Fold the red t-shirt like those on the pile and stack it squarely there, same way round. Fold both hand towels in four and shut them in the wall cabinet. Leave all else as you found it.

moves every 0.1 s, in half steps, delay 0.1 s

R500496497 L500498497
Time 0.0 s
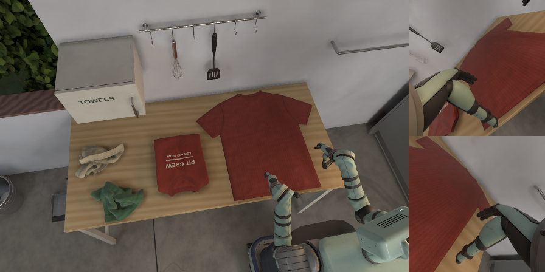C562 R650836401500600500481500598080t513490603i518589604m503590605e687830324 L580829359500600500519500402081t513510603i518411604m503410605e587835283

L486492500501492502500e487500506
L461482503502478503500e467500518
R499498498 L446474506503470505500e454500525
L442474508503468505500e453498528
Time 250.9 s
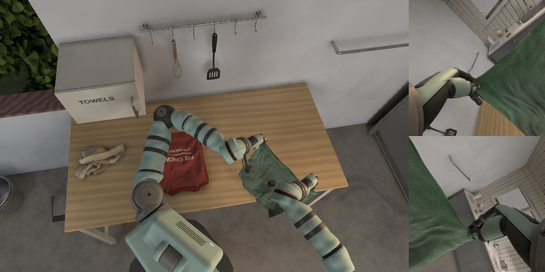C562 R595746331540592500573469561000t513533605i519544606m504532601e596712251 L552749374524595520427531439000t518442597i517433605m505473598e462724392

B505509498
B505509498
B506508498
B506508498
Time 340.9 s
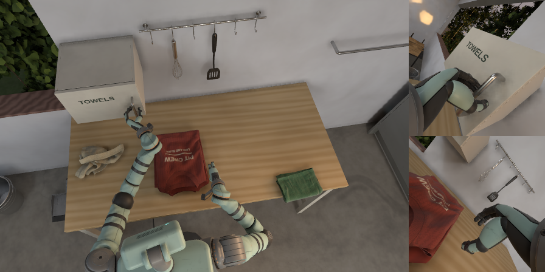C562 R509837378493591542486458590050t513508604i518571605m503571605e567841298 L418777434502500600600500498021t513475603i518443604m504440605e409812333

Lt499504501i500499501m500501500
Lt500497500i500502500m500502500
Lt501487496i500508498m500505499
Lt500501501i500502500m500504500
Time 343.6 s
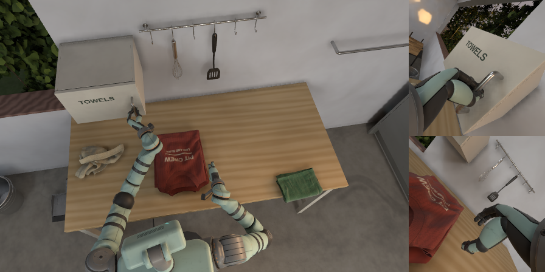C562 R509837378493591542486458590050t513508604i518571605m503571605e567841298 L419777434504500600600500496000t513461602i518455604m504458602e409813332

L497496471500504500500
L495496475502506499500t505476484m501505497
L495498479502506499500t505476485i498519489
L498498480500506500500
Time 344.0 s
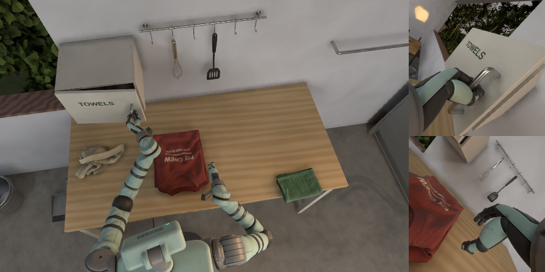C562 R509837377493591542486458590050t513508604i518571605m503571605e567841298 L419777428508500600600500492000t512457601i518458604m504458602e407818330

L499498474501508502500
L497496468500508500500t505476484e478520486
L493496466500508500500
L492496464500510500500
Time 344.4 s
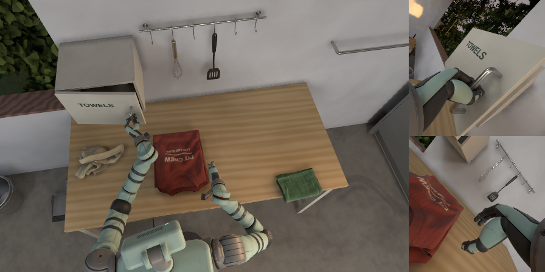C562 R509837378493591542486458590050t513508604i518571605m503571605e567841298 L419777424513500599599500487000t512457601i518458604m505458603e404821328

L494498463500512500500t505479486i498518490m499506497
L491498462500510500500t503486491i499512494m499503499
L492496471500508500500t501493495i500507497m499500500
L495496486t501501499i502502500m499497502
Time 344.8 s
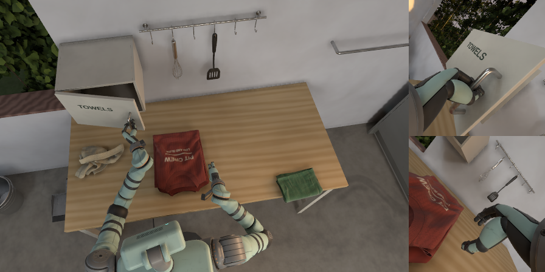C562 R509837378493591542486458590050t513508604i518571605m503571605e567841298 L418777416521500598598500479000t511457601i517457604m504458602e400827323

Lt500507501i504500501m499495503
Lm499495503
hold
Lt500506502i500501500m500503501
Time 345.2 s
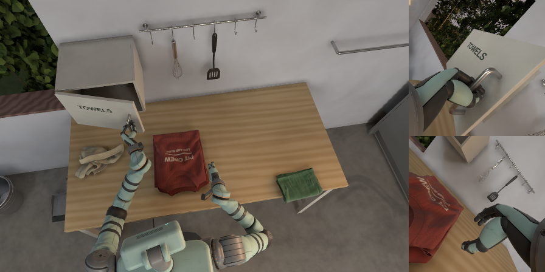C562 R509837378493591542486458590050t513508604i518571605m503571605e567841298 L417777414523501597597500477000t511463601i519455606m503453605e399828322

Li500502500
L497496495t501503502
Li499502500m501502499
L498498497t501500501
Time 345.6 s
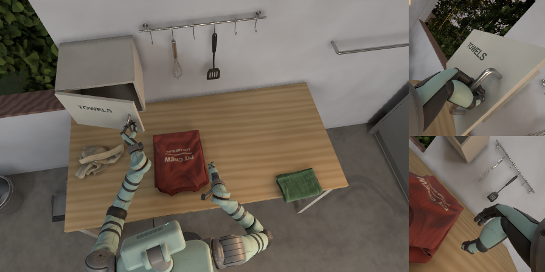C562 R509837378493591542486458590050t513508604i518571605m503571605e567841298 L417777414523500597597500477000t512468603i519456606m503457606e399828322

Lt501498501m500501500
Lm500501500
L498496494t501496500i499502499
L496496476502506499500t500499500i499504499
